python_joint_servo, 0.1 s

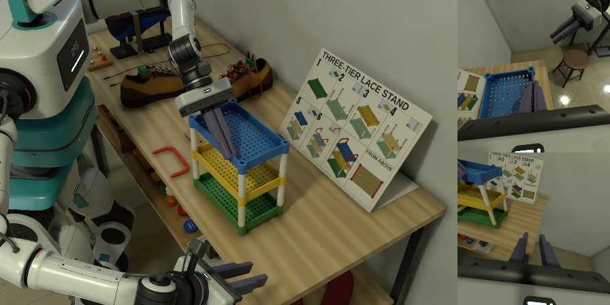R joints 53 73 -59 66 -40 55 -77, 587 -444 162, 61 60 -53, 70 -71 0, 30. L joints 101 8 -97 90 -105 50 39, 525 -164 240, 41 -52 -74, -79 -61 -1, 3. Torso joints 356. Camera 577 -1042 979, -5 77 -64, 100 5 -1
right.servo_j([0.925, 1.275, -1.032, 1.159, -0.705, 0.955, -1.345])
right.gripper.move(0.030)
left.servo_j([1.759, 0.137, -1.687, 1.579, -1.834, 0.871, 0.688])
left.gripper.move(0.003)
torso.move(0.356)

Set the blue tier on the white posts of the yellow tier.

left.servo_j([1.759, 0.136, -1.687, 1.579, -1.835, 0.872, 0.688])
left.gripper.move(0.030)
